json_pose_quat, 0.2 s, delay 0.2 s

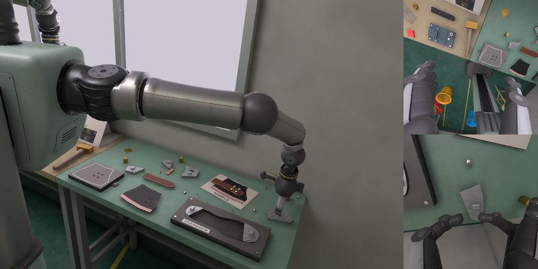R 349 -741 63, 9 -3 -100, 96 -26 9, 25, tips 0 -22 129, 23 102 129, 0 20 131, -23 102 129. L 446 191 395, 0 0 -100, 0 -100 0, 126, tips 0 76 145, 23 -74 147, 0 -74 147, -23 -74 147. Base. Camera -495 -558 701, 90 14 -42, 19 -98 8
{"right": {"position": [0.349, -0.741, 0.063], "rotation": [0.038, 0.795, 0.605, 0.025], "gripper": 0.025, "thumb": [0.000, -0.022, 0.129], "index": [0.023, 0.102, 0.129], "middle": [0.000, 0.020, 0.131], "ring": [-0.023, 0.102, 0.129]}, "left": {"position": [0.446, 0.191, 0.395], "rotation": [0.000, -1.000, 0.000, 0.001], "gripper": 0.126, "thumb": [0.000, 0.076, 0.145], "index": [0.023, -0.074, 0.147], "middle": [0.000, -0.074, 0.147], "ring": [-0.023, -0.074, 0.147]}, "base": [0.000, 0.000, 0.000]}

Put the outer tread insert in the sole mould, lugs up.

{"right": {"position": [0.363, -0.751, 0.057], "rotation": [0.040, 0.795, 0.605, 0.024], "index": [0.023, 0.102, 0.130], "middle": [0.000, 0.021, 0.131], "ring": [-0.023, 0.102, 0.130]}, "left": {"position": [0.446, 0.190, 0.395]}, "base": [0.000, 0.000, 0.001]}
